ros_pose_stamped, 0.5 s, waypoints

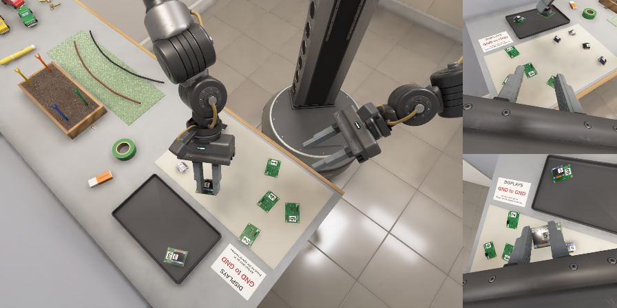R 613 -491 950, 55 -5 -83, -26 -96 -12, 26. L 562 -255 967, 20 -83 -52, -98 -15 -15, 48. Camera 845 -426 1556, -45 -2 -89, 5 100 -4
right_pose: {position: {x: 0.6131, y: -0.4907, z: 0.9503}, orientation: {x: -0.946, y: 0.143, z: -0.290, w: 0.018}}
right_gripper: {position: 0.0259}
left_pose: {position: {x: 0.5622, y: -0.2552, z: 0.9668}, orientation: {x: 0.637, y: -0.594, z: 0.411, w: 0.269}}
left_gripper: {position: 0.0480}

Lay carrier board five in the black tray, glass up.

right_pose: {position: {x: 0.6436, y: -0.5726, z: 0.8838}, orientation: {x: -0.936, y: 0.237, z: -0.249, w: -0.078}}
right_gripper: {position: 0.0000}
left_pose: {position: {x: 0.5625, y: -0.2549, z: 0.9666}, orientation: {x: 0.637, y: -0.594, z: 0.412, w: 0.270}}
